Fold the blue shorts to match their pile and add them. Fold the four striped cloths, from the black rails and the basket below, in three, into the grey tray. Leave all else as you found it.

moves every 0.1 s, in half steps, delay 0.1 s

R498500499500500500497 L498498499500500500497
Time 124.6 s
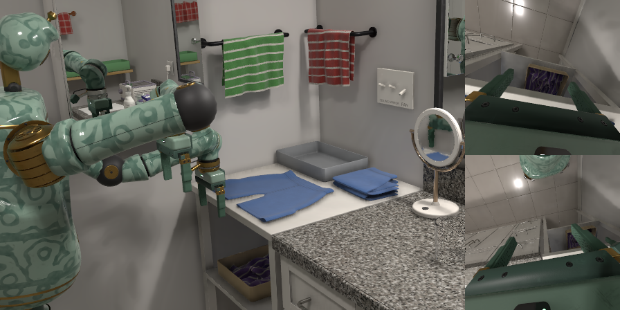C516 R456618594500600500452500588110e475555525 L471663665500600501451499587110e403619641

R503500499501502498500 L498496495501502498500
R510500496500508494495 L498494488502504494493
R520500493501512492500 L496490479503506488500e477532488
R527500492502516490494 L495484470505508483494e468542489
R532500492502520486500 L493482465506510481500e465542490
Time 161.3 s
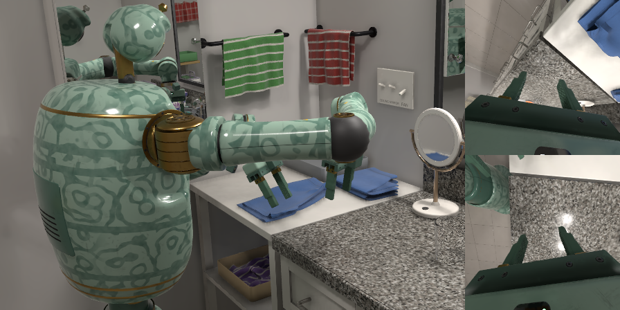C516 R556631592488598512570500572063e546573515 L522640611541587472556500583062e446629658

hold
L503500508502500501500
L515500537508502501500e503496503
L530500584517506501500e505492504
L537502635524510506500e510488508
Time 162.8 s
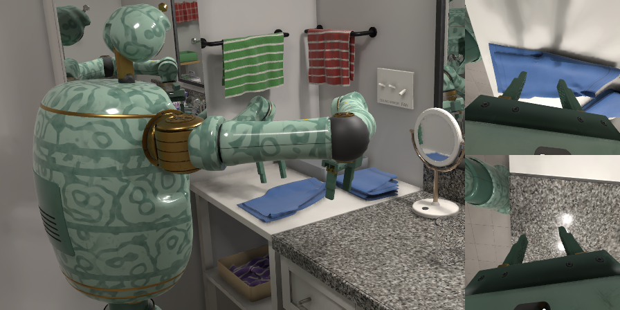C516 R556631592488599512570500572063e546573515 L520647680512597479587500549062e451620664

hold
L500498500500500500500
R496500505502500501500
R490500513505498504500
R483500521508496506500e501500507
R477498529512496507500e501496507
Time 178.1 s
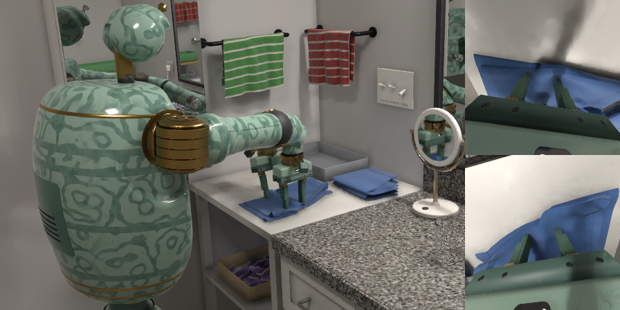C516 R534661656500600500413500451048e517585589 L520660680512597479587500549048e448623664

hold
R501504498500502500495 L498504499500500500495
hold
R500504500500500500500
hold
R501504498500500500495 L500504500500500500495
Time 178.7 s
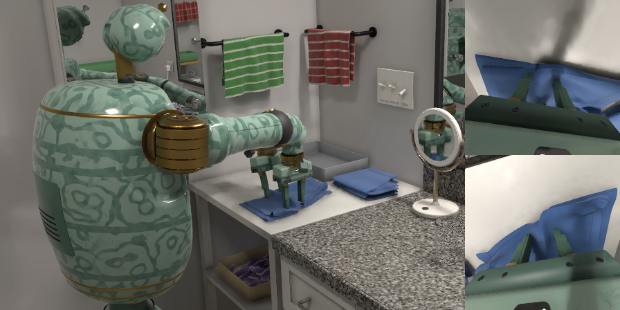C516 R534661656500600500413500451043e517585589 L520660680512597479587500549043e448623664

hold
hold
hold
R500504500500500500495 L498504499499498502495
hold
L500504500500500500500
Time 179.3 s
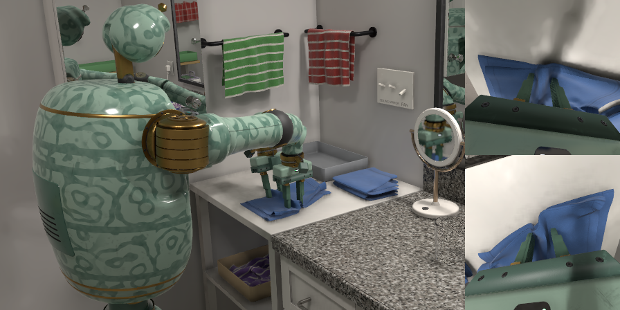C516 R534661656500600500413500451034e517585589 L520660680512597479587500549034e448623664

hold
R500504500500500500495 L498504499500500500495
hold
hold
hold
R501504498500500500495 L500504500499500502495
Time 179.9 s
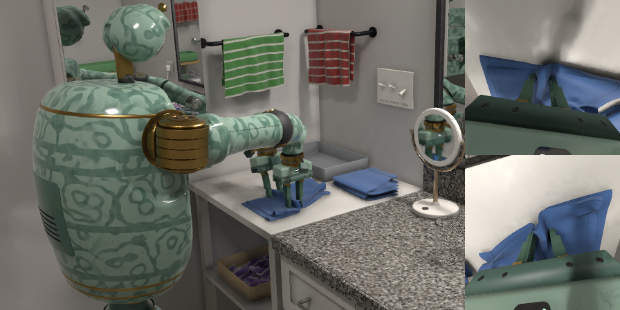C516 R534661656500600500413500451029e517585589 L520660680512597479587499549029e448623664

hold
R500504500500500500497
hold
R500504500500500500497 L498504499500500500495
hold
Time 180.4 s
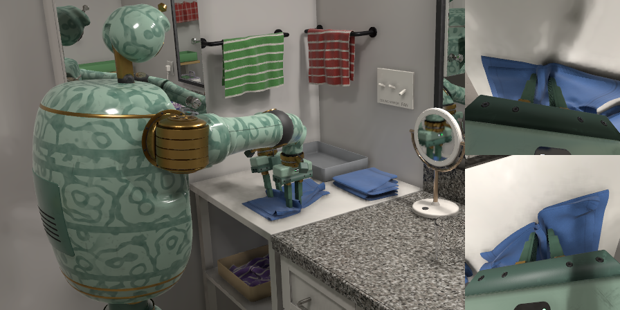C516 R534661656500600500413500451020e517584589 L520660680512597479587500549019e448623664

hold
hold
R500504500500500500495 L500504500500500500495
hold
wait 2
R500506500498500499494 L498504499499500502495
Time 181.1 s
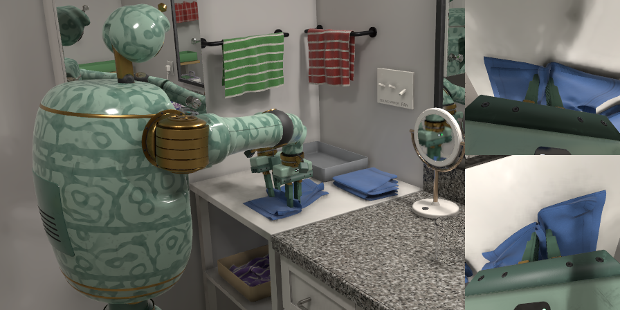C516 R534661656500600500413500451016e517584589 L520660680512597479587499549015e448623664

hold
R500506500500500500500
hold
R501506498500500500496 L500504500500500500496
hold
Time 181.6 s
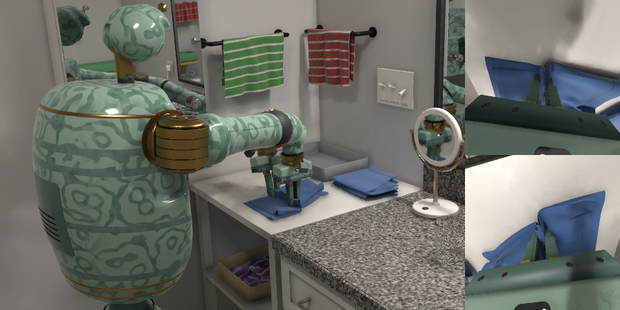C516 R534661656500600500413500451012e517585589 L520660680512597479587500549012e448623664

R500506500500500500495 L500504500500498500495
R500506500500500500495 L498504499500498500495
R501506498500500500495 L498504499499500502495
hold
hold
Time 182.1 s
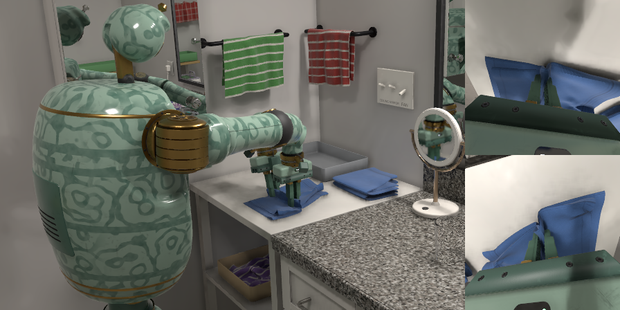C516 R534661656500600500413500451009e517584589 L520660680512597479587499549009e448623664

L500504500500500500500
hold
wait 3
R500496500502500496500 L498496499502500496500
R500486500503500493500e515472491 L498486499503500493500
R501474498507500488500e523454486 L499474497505500487500
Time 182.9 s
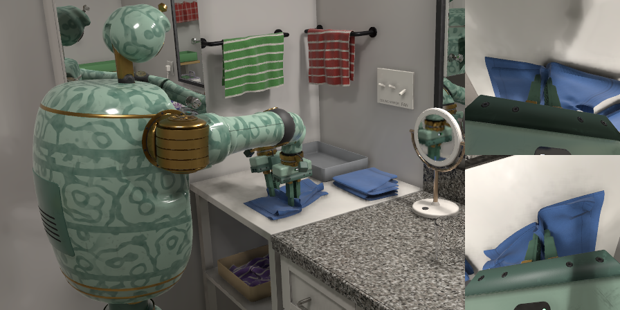C516 R534661656501600501413501451009e518584588 L520660680513597480587499549009e448624664

R500462496509502484500 L500464496509500484500
R500460494509500484500 L502464494509500484500
R504460495510500482500 L506464496510500482500
R507466494510500482500 L506466496510500482500
R507468494511500483500 L507468494510500480500
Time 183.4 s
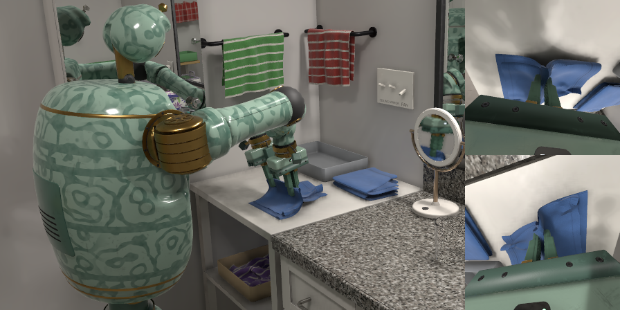C516 R535651655517598509415520452008e524570584 L521650679528595488585480548009e443628664

R508468492512500481500 L508468490510500480500
R509470489510500480500 L509470489510500482500
R509470489510500482500 L510470491510500480500
R511470489510500482500e507472483 L510470491510500480500e492514488
R513468490510500480500e507476483 L511468489510500480500
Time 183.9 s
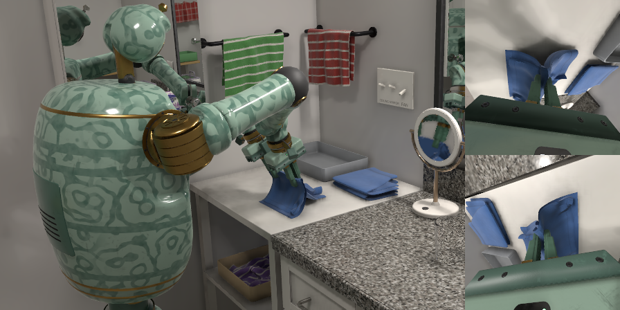C516 R537643653534592520420539455008e526558579 L524642677545589498580461545009e439631663

R514464488510500480500 L514466488510500480500
R517464490510502480500 L519464491512500481500
R522464494510502480500e505478483 L522462494512500481500
R528462496510500480500e512492481 L526462496510500480500
R530462495510500480500e511488479 L530462495510500480500
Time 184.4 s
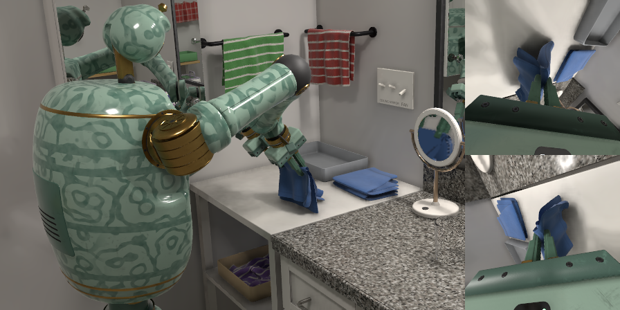C516 R542633650550582528428557460008e527551575 L529632674560579506571443540008e439633661

R532462496510500480500 L532460496510500480500
R533462499510500480500 L533460499510500480500
R534464501510500482500 L532464500510500482500
R535466504509500484500e511500483 L533466503509500484500
R538466507508500486500e517510481 L538466507508500486500
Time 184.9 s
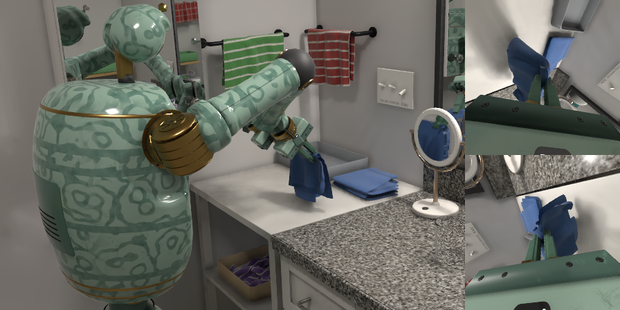C516 R552623650563569535440572466008e529547570 L538622674573567513561428534008e441631661

R542468509508500486500e513508484 L542468509508500486500
R543470511507500488500 L543470511505500487500
R542472513506502490500 L540472512505500487500
R534478512506500492500 L533478509504500491500
R525484508503500493500 L525484508505500493500
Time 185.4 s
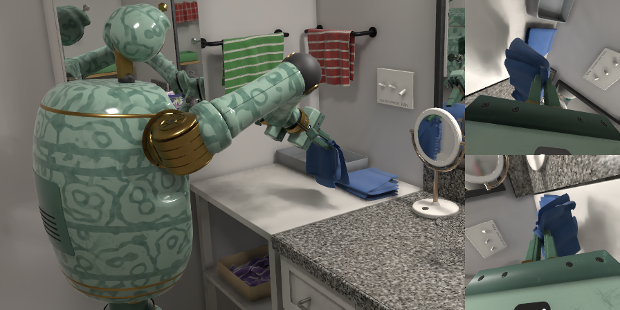C516 R563615653570560539448580471008e532549568 L550615677580558517552420529008e446626662

R514490504 L514490504
R504496502501500498500 L502496501
hold
hold
hold
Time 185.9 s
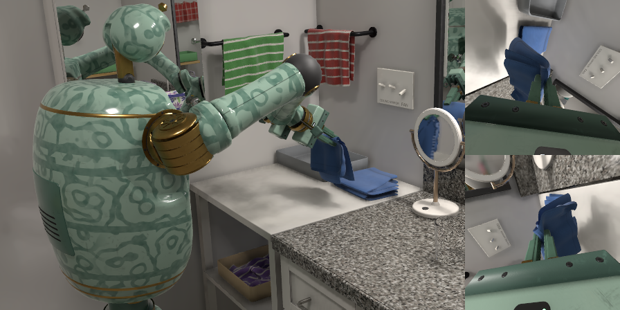C516 R566614654571558540450582471008e532550568 L552613678581556518550418528008e448624663

hold
hold
hold
R498498499503500499500
hold
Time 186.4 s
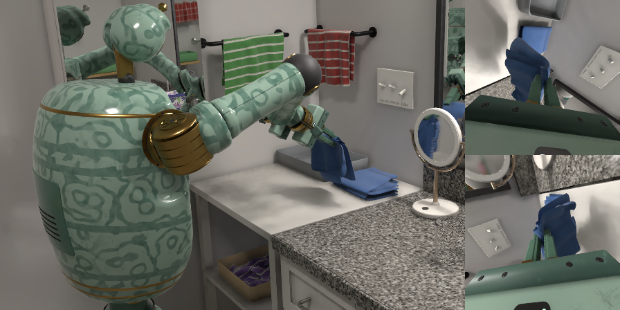C516 R566614654571558540450582472008e532550568 L552613678581556518551418528008e448624663

R499500497500500500500
hold
R500498500
hold
hold
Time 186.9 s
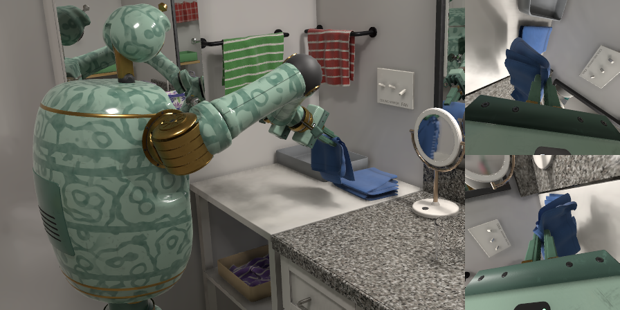C516 R566614654571558540450582472008e532550567 L552613678581556518551418528008e448624663

hold
hold
B502500499
B506500499
B509500500
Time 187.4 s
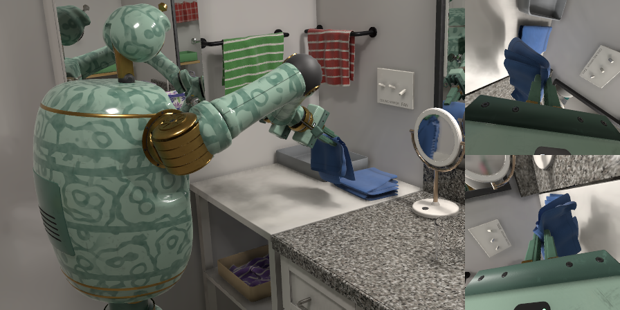C516 R566613654572557540450582472008e532550567 L553613678581556518550418528008e448624663

L502500501 B511500500
B514500500
B517499500
B518499500
B520500500
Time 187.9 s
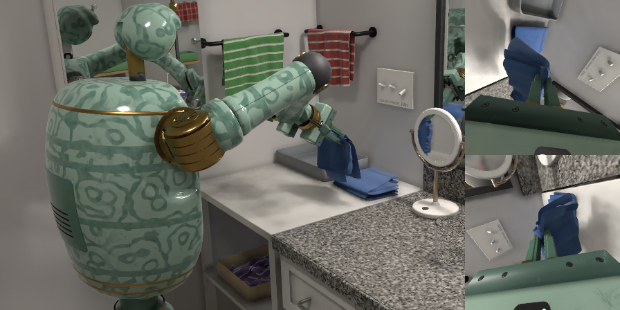C516 R573614658571557540450582472008e538550571 L559613682581556518551418528008e454624667

B521500500
B522499500
B523499500
B523499500
B523499500
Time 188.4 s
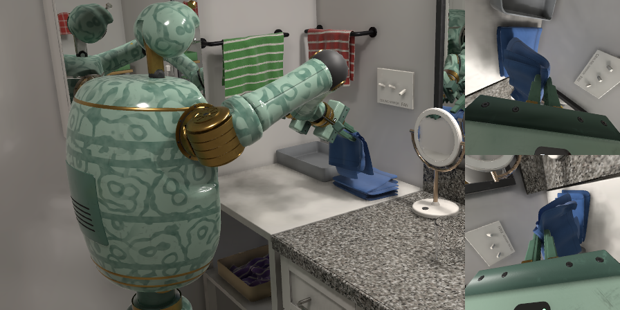C516 R583614665571558540450582472008e548550578 L569613689581556518551418528008e464624673

B522500501
B520500500
B519499500
B517499500
B515500500
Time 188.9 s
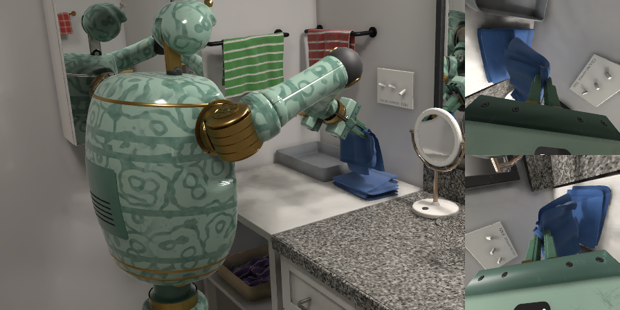C516 R592614671571558540450582472008e558550584 L579613695581556518551418528008e474624680

B512500500
B509500500
L497496497501500498500 B506500500
B503500500
L498498499
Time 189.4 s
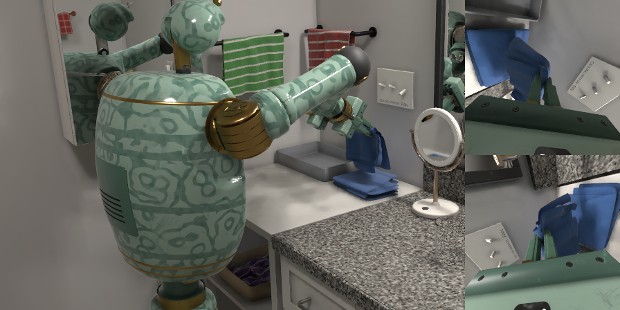C516 R597614674571558540450582472008e562550587 L583613698581556518550418528008e479624683

hold
hold
hold
hold
hold
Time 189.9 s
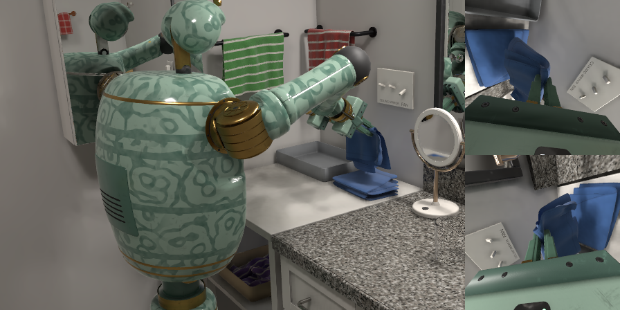C516 R597614674571558540450582472008e563550588 L583613698581556518550418528008e479624683

Le503504493
Le507508479
hold
hold
hold
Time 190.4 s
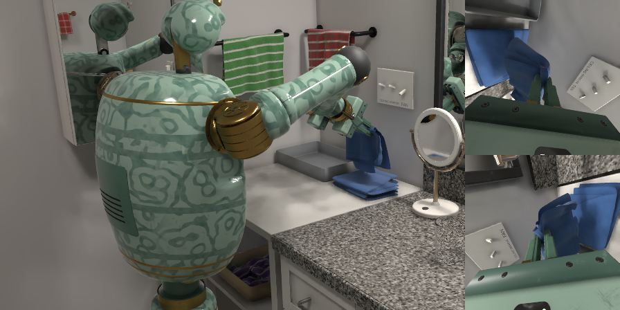C516 R597614674571558540450582472008e563550588 L583613698581556518550418528008e480625681

hold
hold
R506498502501500498500 L505498504501500498500
R512498507 L512498507
R519500512502500496500 L520498510502500496500
R524498514504500495500 L525498513502500494500
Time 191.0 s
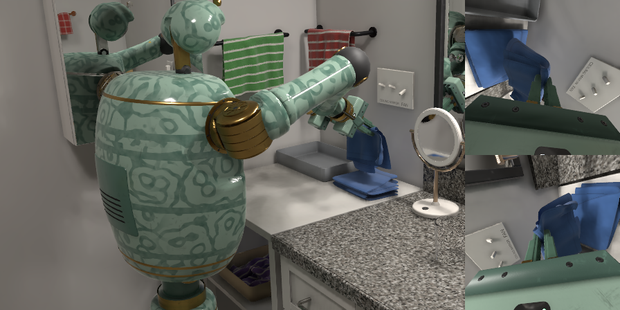C516 R597614675572557540450582472008e563551588 L584613699581555518550418528008e480624681

R528498516504500495500 L528498516502500494500
R530498517505500493500 L528498516504500495500
R530500517505500493500 L528500516505500493500
R529498519503500493500 L530500517503500493500
R527498518502500494500e504534506 L530500517502500494500
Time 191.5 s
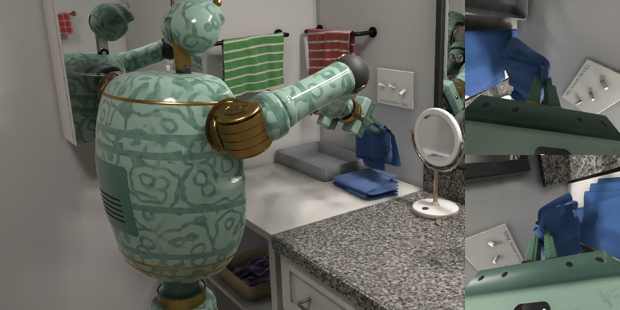C516 R606614680574552542454585475008e563556591 L592613704584551520546415525008e483620683

R530500517504500495500e503534508 L530500517502500494500
R534502516504500495500 L532502516502500494500
R532502518 L532502516
R532506518502500496500 L530506517502500496500
R530510517 L529508514
